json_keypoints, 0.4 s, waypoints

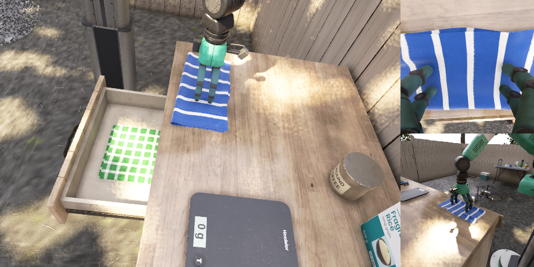R 423 433 319, 0 0 -100, 100 -5 0, 103, tips 19 -60 146, 18 60 147, -18 60 147, -18 -59 147. Camera 1038 372 863, -62 8 -78, -5 99 14
{"arm": {"points": [423.1, 432.9, 438.9, 361.7, 436.3, 318.9, 484.9, 429.8, 319.0], "thumb": [18.7, -59.6, 146.5], "index": [18.4, 59.7, 147.0], "middle": [-18.4, 60.1, 146.8], "ring": [-18.4, -59.5, 146.6]}}

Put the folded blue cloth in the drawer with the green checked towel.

{"arm": {"points": [422.9, 432.8, 431.9, 361.5, 436.3, 311.7, 485.1, 429.8, 312.1], "thumb": [18.6, -59.8, 146.4], "index": [18.4, 60.1, 146.9], "middle": [-18.4, 60.5, 146.7], "ring": [-18.4, -59.8, 146.6]}}
